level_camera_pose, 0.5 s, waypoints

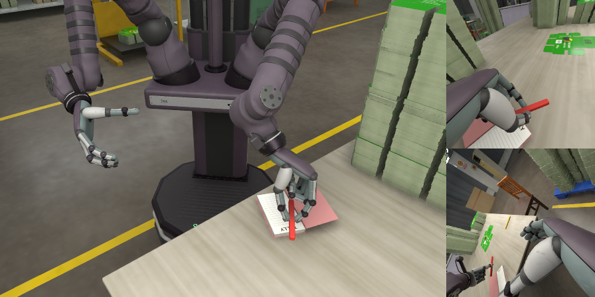R -232 447 711, 96 13 -25, -29 43 -86, 114, tips 15 -24 137, 21 109 141, 4 109 141, -13 110 136, -28 111 118. L 150 563 560, -6 90 -42, -99 0 13, 0, tips 16 -30 139, 15 -52 141, 7 -38 66, -9 -36 58, -23 -35 53. Camera 640, 0 57 82, 100 0 0
R442612428596513475471543414114t500500500i500500500m500500500r500500500l500500500 L538641390494590458401500513000t500500500i500500500m500500500r500500500l500500500

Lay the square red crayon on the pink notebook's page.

R442612428596514475471543414114 L534649410505591458401500488000t501486496i502516493m500500499r500500499l500499499
